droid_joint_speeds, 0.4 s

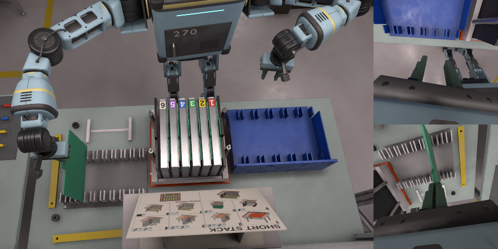R joints 120 59 -121 60 106 -85 4, 501 -561 1082, 0 1 -100, -10 -99 -1, 3. L joints 129 62 -112 136 103 -84 55, 300 252 1100, 0 0 -100, -27 -96 -1, 39. Torso joints 513. Base. Camera 845 -177 2119, -36 7 -93, 16 99 1

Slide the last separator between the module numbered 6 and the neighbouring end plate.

[0.53, 0.09, -0.01, 0.16, -0.05, -0.47, 0.08, 1.00, 0.01, 0.00, 0.00, 0.00, 0.00, 0.00, 0.00, 0.65, -0.001, 0.000, 0.000, 0.000]
